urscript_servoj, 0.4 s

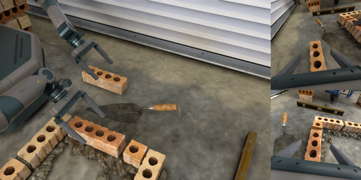R joints 6 54 -57 120 -12 -88 -71, 431 -436 119, 52 -50 -70, -69 -72 0, 128. L joints 38 22 -86 96 3 -42 -129, 552 -84 104, 53 -53 -66, -71 -70 0, 128. Torso joints 167. Camera 423 -967 830, 23 67 -71, 95 -32 0
servoj([0.0973, 0.9436, -0.9882, 2.0866, -0.2096, -1.5443, -1.2418]) # right
rq_move(1) # right
servoj([0.6622, 0.3798, -1.5087, 1.6767, 0.0571, -0.7360, -2.2500]) # left
rq_move(0) # left
set_torso([0.167])

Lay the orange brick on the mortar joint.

servoj([0.0948, 0.9666, -0.9779, 2.2803, -0.1979, -1.7182, -1.2769]) # right
rq_move(0) # right
servoj([0.6931, 0.4659, -1.4989, 1.8959, 0.1021, -0.8705, -2.2587]) # left
